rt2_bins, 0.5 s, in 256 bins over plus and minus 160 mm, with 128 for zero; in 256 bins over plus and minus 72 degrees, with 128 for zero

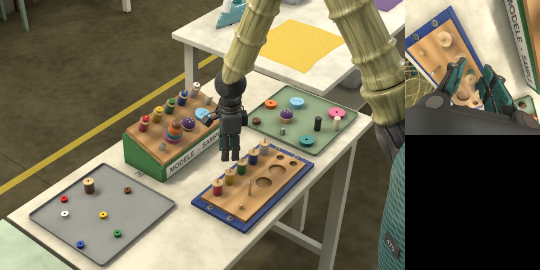R 416 -547 117, -1 -1 -100, -12 -99 1, 38. Base. Camera 794 786 1204, -18 -78 -60, -98 22 0

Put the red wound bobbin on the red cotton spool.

0 219 158 128 128 128 111 173 128 128 128
